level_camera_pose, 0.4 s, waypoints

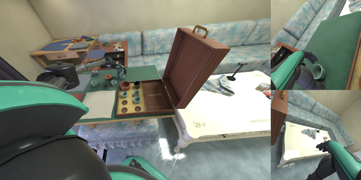R 413 125 96, 0 100 0, 57 0 82, 96, tips 15 -12 123, 21 106 124, 4 106 125, -13 107 122, -28 104 102. L -158 496 679, 0 100 -1, -53 -1 -85, 69, tips 15 -4 125, 24 -89 126, 6 -89 126, -10 -41 66, -22 -39 59. Base. Head 35 40. Camera 1298, -5 72 70, 100 7 0
R603531274500600500557500582096t500500500i500500500m500500500r500500500l500500500 L460624420500600499447499415069t500500500i500500500m500500500r500500500l500500500 B500500500 E500500

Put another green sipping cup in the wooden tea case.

L460624420500600500447499415044t500487500i500514500m500515500 E500499
